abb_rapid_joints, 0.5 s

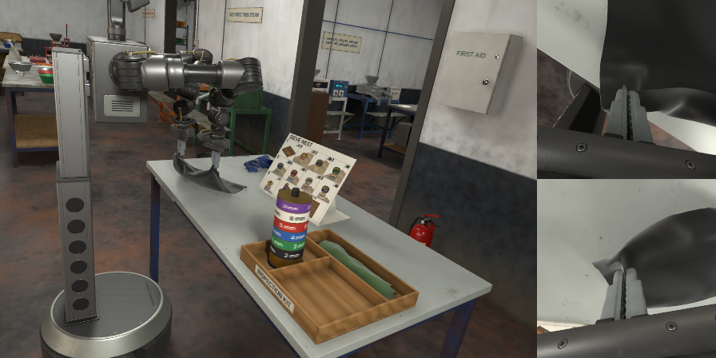R joints 97 11 -120 114 -61 -6 -19, 426 -105 136, 0 0 -100, -48 88 0, 2. L joints 95 2 -119 129 -64 -13 62, 325 75 138, 0 0 -100, 48 -88 0, 3. Torso joints 824. Base. Camera -119 -1567 654, 46 82 -34, 89 -45 12
T_ROB_R: MoveAbsJ [96.7,11.3,-120.3,114.0,-60.6,-5.6,-19.3], vmax, fine, tool0;
T_ROB_R: g_MoveTo 2.5;
T_ROB_L: MoveAbsJ [95.1,1.7,-119.0,129.0,-63.7,-13.4,61.5], vmax, fine, tool0;
T_ROB_L: g_MoveTo 2.5;
Set_torso [824.3];
Set_base [0.0,0.0,0.0];

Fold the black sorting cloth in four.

T_ROB_R: MoveAbsJ [96.9,11.7,-120.2,115.6,-60.9,-6.0,-18.4], vmax, fine, tool0;
T_ROB_R: g_MoveTo 0.0;
T_ROB_L: MoveAbsJ [95.2,0.7,-118.6,129.7,-64.0,-13.4,63.3], vmax, fine, tool0;
T_ROB_L: g_MoveTo 0.0;
